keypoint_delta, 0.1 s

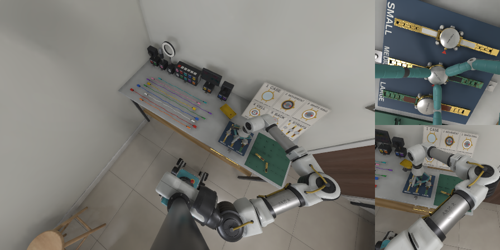R 370 948 260, 0 100 0, 72 0 69, 27, tips 0 -19 165, 18 11 167, -17 10 166. Base. Camera 952, -1 93 36, 100 1 0

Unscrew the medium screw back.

R499500500520501504481500497t500501499i497498499m502499500 B500500500
